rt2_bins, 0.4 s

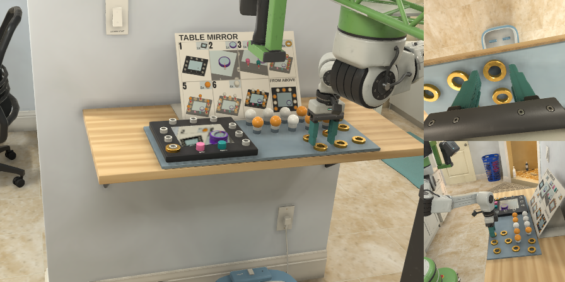R 691 -126 40, 0 0 -100, 0 100 0, 50. Base. Camera -710 668 730, 87 -28 -41, -28 -96 5

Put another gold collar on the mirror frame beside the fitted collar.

0 127 128 118 128 128 128 119 128 128 128
